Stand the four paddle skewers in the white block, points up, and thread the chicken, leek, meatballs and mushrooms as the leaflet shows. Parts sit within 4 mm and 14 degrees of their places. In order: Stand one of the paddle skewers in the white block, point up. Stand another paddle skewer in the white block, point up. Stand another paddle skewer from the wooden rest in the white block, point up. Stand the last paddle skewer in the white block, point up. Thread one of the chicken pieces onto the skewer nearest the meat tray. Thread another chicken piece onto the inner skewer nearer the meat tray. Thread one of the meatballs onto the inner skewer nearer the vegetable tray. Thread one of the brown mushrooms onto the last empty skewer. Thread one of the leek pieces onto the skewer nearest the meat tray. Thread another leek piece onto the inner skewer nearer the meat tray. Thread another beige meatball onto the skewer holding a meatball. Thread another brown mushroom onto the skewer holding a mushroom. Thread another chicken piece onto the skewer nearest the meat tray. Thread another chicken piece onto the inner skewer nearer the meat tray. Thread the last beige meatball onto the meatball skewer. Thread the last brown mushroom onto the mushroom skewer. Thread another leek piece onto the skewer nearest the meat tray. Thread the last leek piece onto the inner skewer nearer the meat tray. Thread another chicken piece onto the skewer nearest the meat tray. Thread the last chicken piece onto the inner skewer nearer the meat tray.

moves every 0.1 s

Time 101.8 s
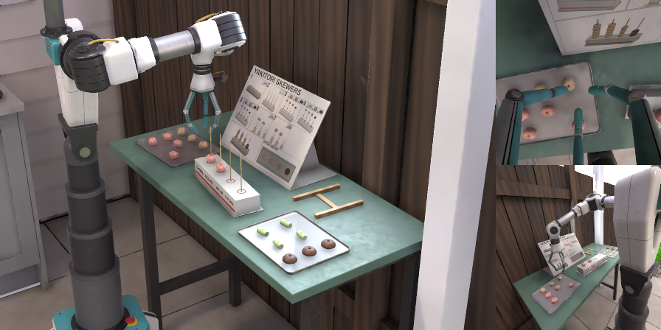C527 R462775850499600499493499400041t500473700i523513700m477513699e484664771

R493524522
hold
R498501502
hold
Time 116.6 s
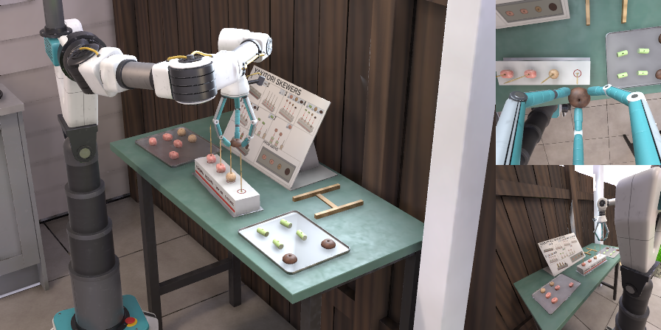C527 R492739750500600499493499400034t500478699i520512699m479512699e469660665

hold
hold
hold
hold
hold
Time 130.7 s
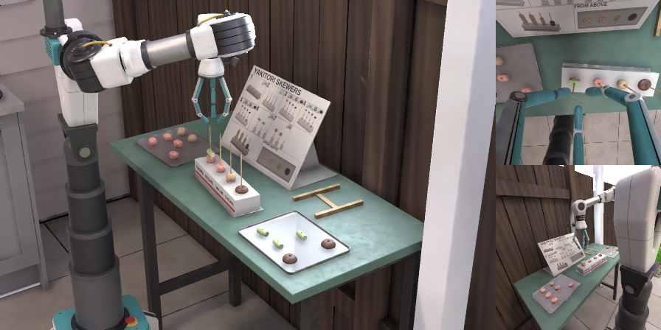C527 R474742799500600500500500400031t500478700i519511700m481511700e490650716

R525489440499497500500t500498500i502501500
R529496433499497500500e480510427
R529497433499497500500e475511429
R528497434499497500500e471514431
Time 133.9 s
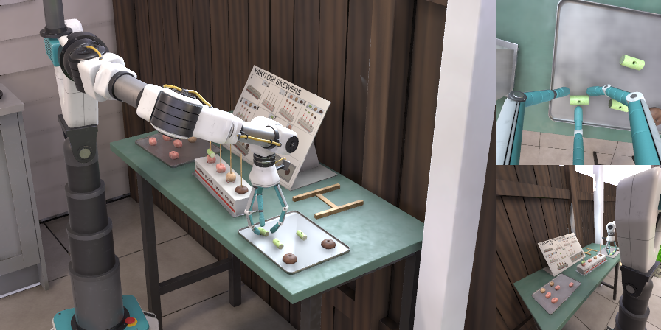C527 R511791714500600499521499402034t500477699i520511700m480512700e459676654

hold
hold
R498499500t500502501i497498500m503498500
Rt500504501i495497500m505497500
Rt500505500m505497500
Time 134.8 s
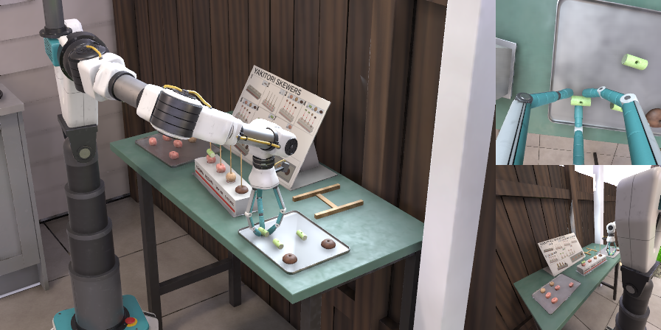C527 R511791714500600499521499402020t500483701i513507700m484510701e460677655

Rt500508497i494498497m509494496
Rt500510497i493497497m511493496
R499499501
Rt500507498i495500499m509492497
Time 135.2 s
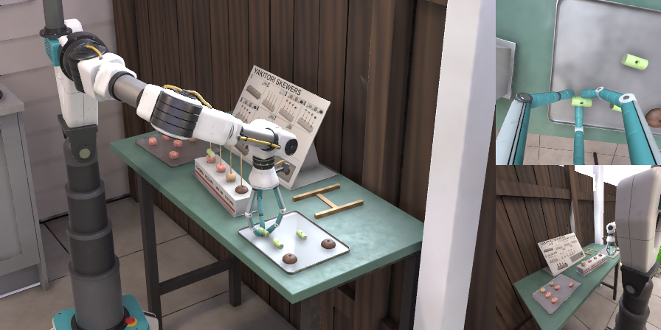C527 R511792713500600499521499402016t500485699i510504698m485510700e460677655

hold
Rt500506498i495502499m509491496
hold
R499496501m509490496
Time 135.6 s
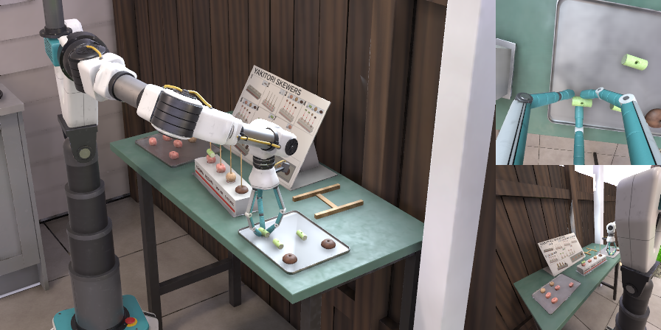C527 R511792714500600499521499402016t500486699i509505698m484511700e460677655

R497484502
R495468505501501500500t500504499i499503500m507491497
R491451513501503500500
R487441522500505500500
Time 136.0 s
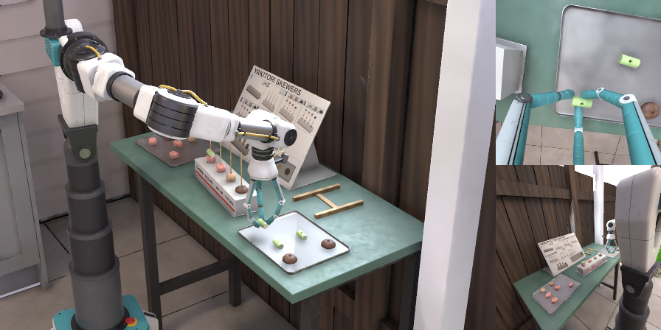C527 R510783715500600500519500402017t500486699i510506699m483510700e457676652

R485436529500507500500m508492497
R485435533500507500500i497501500m509492497
R484435533500508500500t500505498m510491496
R483435535500508500500i496501499
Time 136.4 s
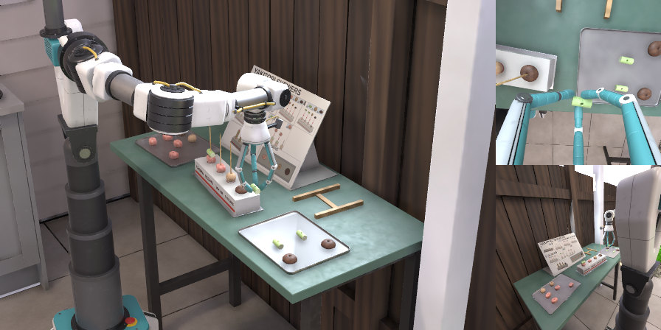C527 R505760726501600501511501401017t500486699i510506699m483510700e457672652

R480441540500508501500
R477449547500507501500e521479520
R474465555500506501500
R471479562500504500500t500504499i498502499
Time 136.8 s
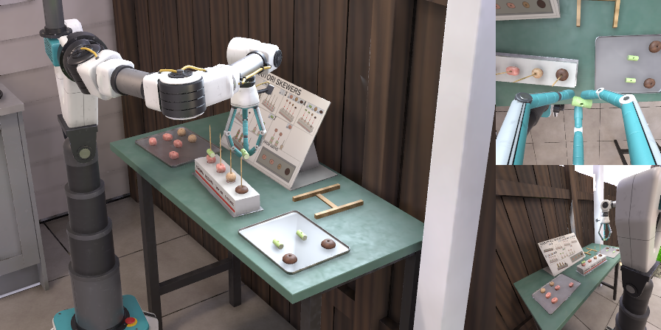C527 R498741742501600501501501400017t500486699i509506699m483510700e465665660

R468491566500504501500t500503500i499502500m509493497
R467496567500503500500e535482548
R467499567500503501500i498501500m511492496e534483554
R468499566501503500500i495497498m509497497e530484557
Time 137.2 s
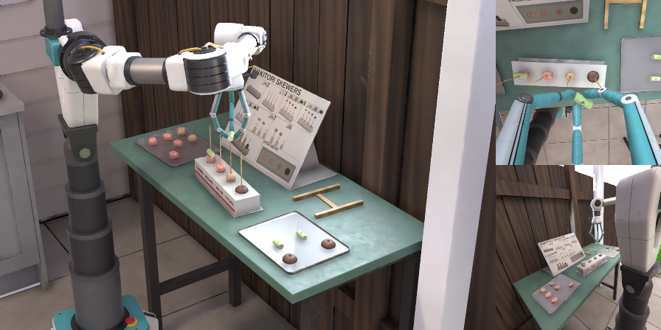C527 R487739766501600500497500400015t500487699i512509700m486505699e478657679

R470499560501503500500i493495497m508500498
R475498551501503500500i493494497m507501498
R483498532i492495497m507501498
hold
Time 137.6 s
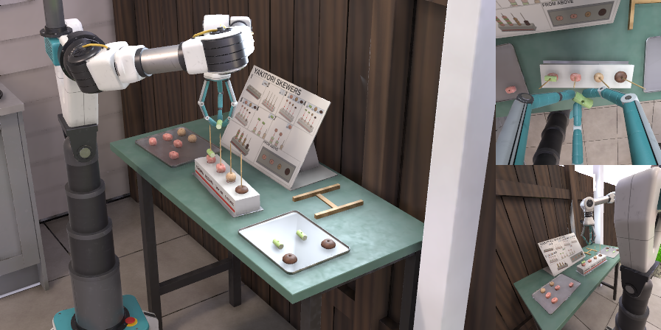C527 R478739785501600500494500400015t500487699i513507699m487505699e487653698

Rm507501498
hold
Ri491496497m508501498
Rt500502499
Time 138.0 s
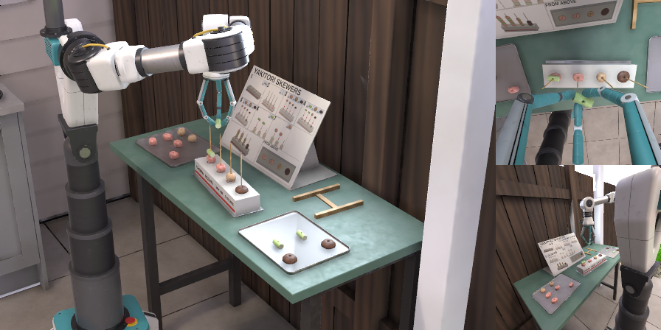C527 R478739785500600501494501400015t500487699i513507699m488507699e487654698

Ri491497497
R499503504500494500500
R500509509500484500500
R500514511499480500500i490497497
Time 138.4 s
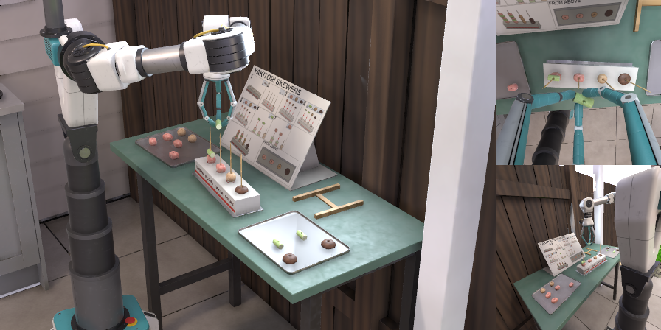C527 R478740786500600501501501400015t500487699i514507699m488507699e487655699

R500516510499482500500
R499517506500489500500m508499498
R499517502
R498525500e501509500
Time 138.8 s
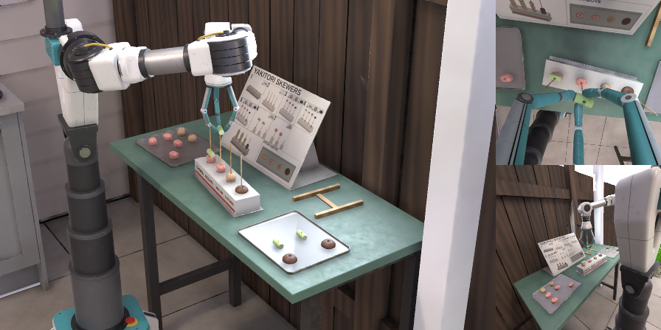C527 R478746789500600500517500402015t500488699i513507699m488507699e489658702

R498537500i489497496e503515503
R498549500
R498555500
R498550500
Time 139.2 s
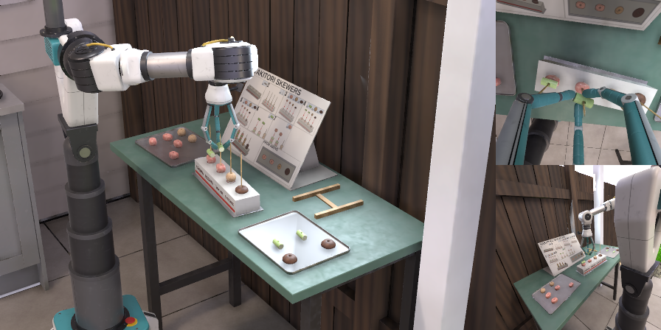C527 R478763788500600500518500402015t500488699i513507699m487507699e491665705

R497537500i490496497
R497521500
R498509500
hold
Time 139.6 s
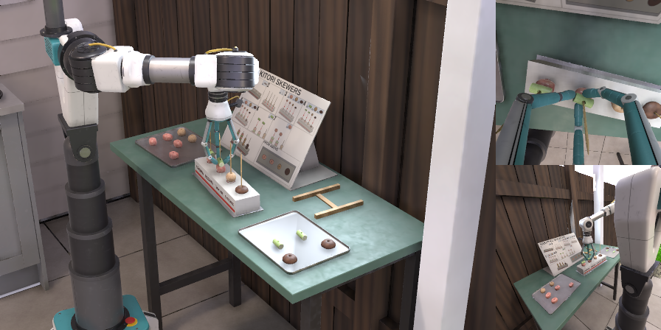C527 R478773788500600500518500402015t500488699i513507699m487507699e492670706

hold
hold
hold
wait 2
R499500500
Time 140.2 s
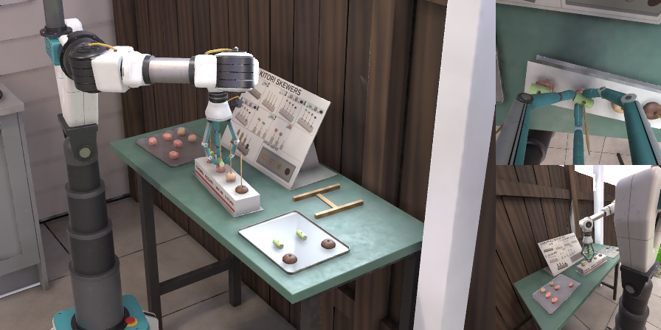C527 R478773788500600500518500402015t500488699i513507699m487507699e492670706

hold
hold
Rt500501500i495498498m504500499
Rt500501500i500500501m500500501
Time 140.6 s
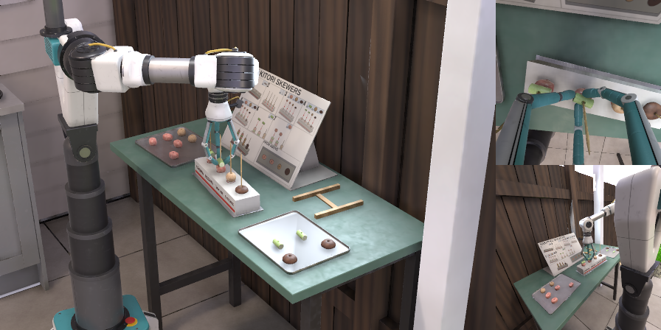C527 R478773788500600500518500402015t500487699i513507699m487507699e492670706

Rt500499500i501501500m499501500
Rt500498500i501501500m499501500
Rt500497500i502501500m498501500
R498499501t500497500i502502500m498502500
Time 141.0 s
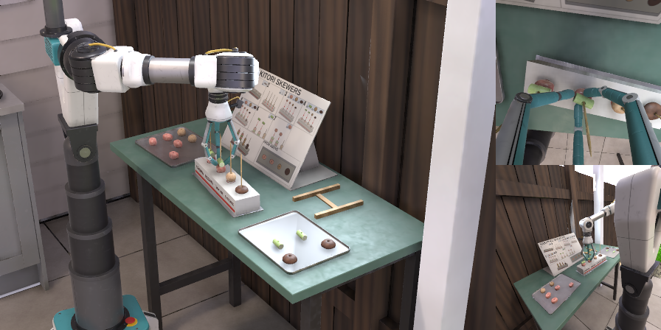C527 R478774788500600500518500402019t500485699i515508700m485508699e492670706

Rt500495500i503502500m496502500
Rt500495500m498501500
hold
hold
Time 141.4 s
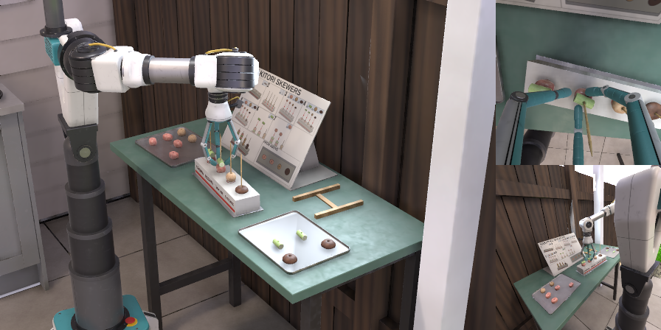C527 R478773788500600500518500402028t500480699i518510700m482510699e492670706

R499489500m499501500
R499471501e497484494
R499450501
R498435501
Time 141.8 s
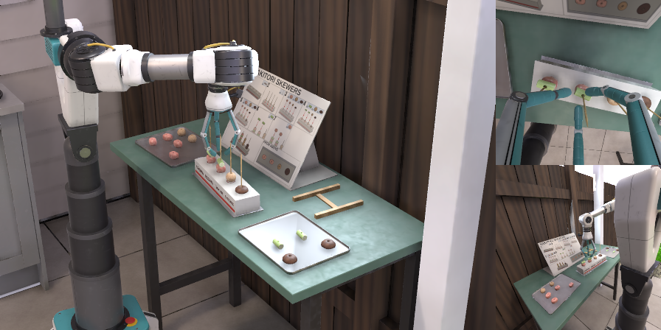C527 R478762788500600501518501402029t500479699i518510700m481511699e491666704

R496432507499500500500
R492436517499501500500
R487452534499503500500t500494500i505503500m495503500e502474531
R481472552499506500500e506481551
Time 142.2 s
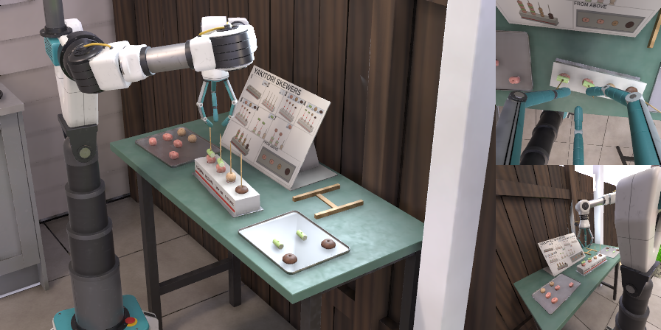C527 R476743793500600500516500401032t500478699i519511700m480512699e490655707

R476491565499507500500e507489567
R473503571499508500500e504496575
R473513570500507500500
R475523566501506500500
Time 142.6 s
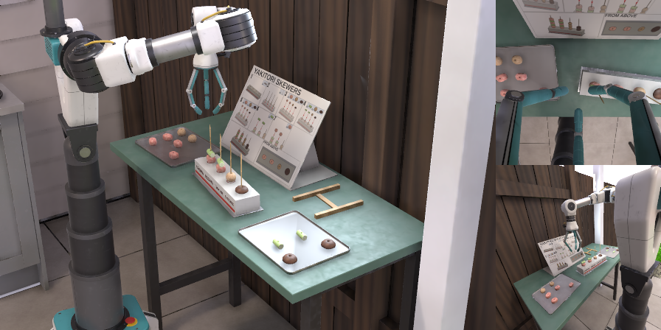C527 R468742817500600499507499400040t500473699i523513700m477514699e491652735

R477534561501505500500
R478541557501505499500
R479544555501504499500
R478545555501504499500
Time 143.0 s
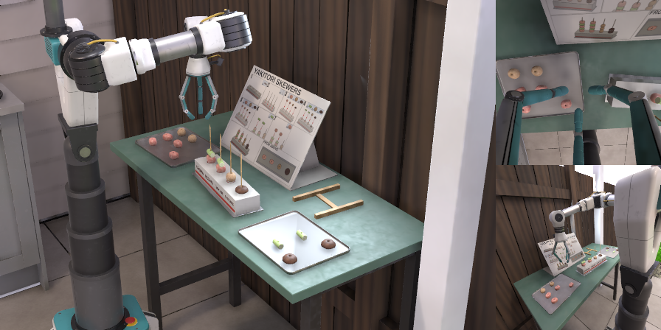C527 R460756838500600498501498400040t500473699i523513700m476514699e489661759

R479546555501504500500
R479546556501504500500e476533555
R480543553501504499500
R482539548501503499500
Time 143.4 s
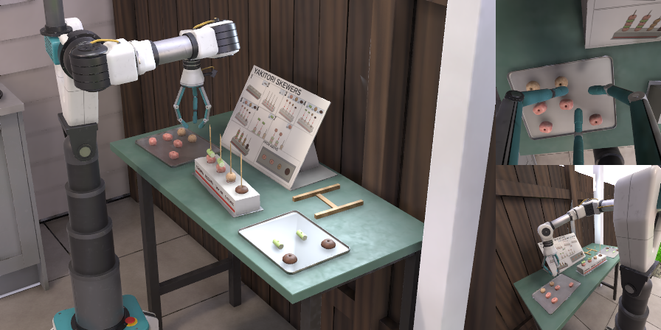C527 R453772858500600498496498400040t500473699i523513700m476514699e480672779

R485529536502502499500
R492516519
hold
hold
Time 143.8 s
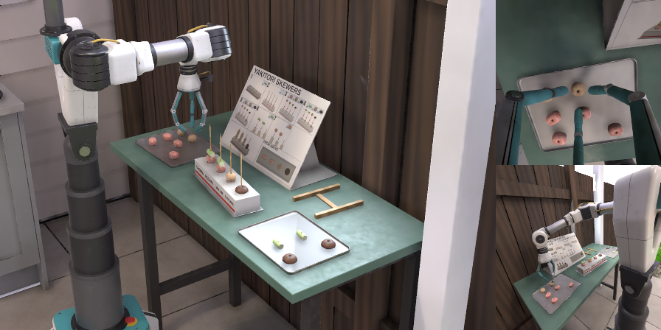C527 R450780868500600499494499400040t500473699i523513700m476514699e474679788

hold
hold
R500512501500501500500
R500524501
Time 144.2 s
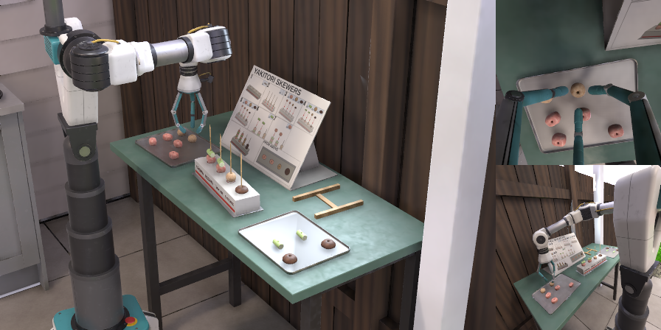C527 R450781868500600500494500400040t500473699i523513700m476514699e475679787

R500529501
R500523500
R499514500
hold
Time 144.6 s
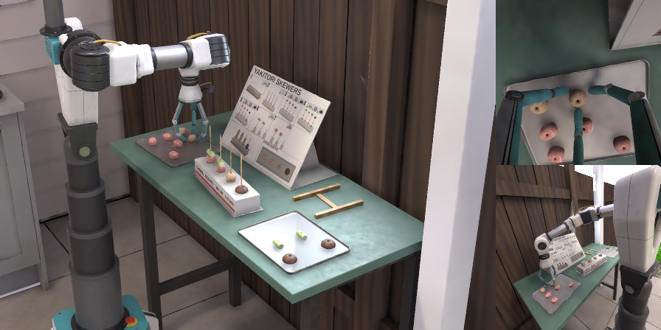C527 R450790868500600499493499400040t500473699i523513700m476514699e473685788

hold
Rt500502500i497499500m502499500
Rt500504500i495497500m504497500
hold
Rt500504500i495497500m504498500
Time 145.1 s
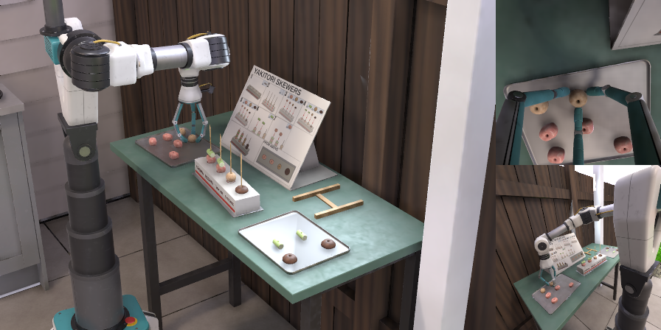C527 R450791868500600499493499400032t500477699i519511700m480511699e473685788

Rt500504500i495497500m504498500
Rt500504500i495497500m504498500
R499499500t500501500i498499499m502499499
Rt500504499i493496497m507496498
